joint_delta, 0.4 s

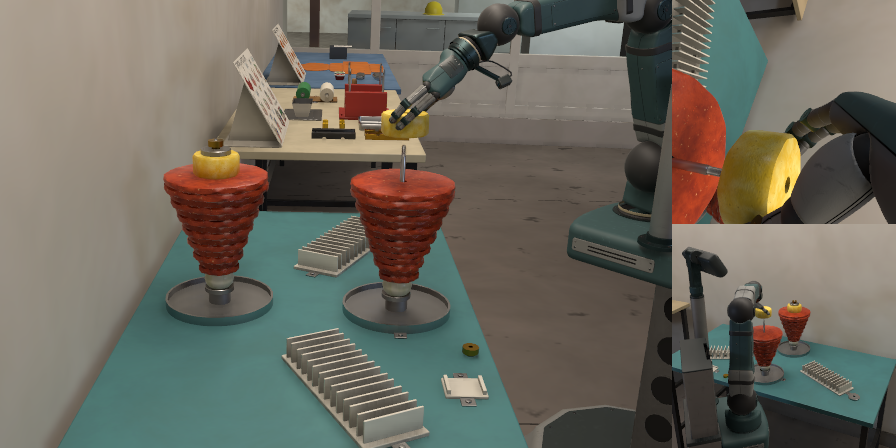R joints -70 6 94 27 -55, 279 556 394, 61 24 -76, -36 93 0, 77, tips 16 1 125, 22 93 126, 4 94 125. Torso joints 474. Base. Camera -695 1650 665, 69 -65 -31, -68 -73 2

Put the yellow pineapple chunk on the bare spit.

R499501516483500485t499516500i499490501m500494500 B500500500
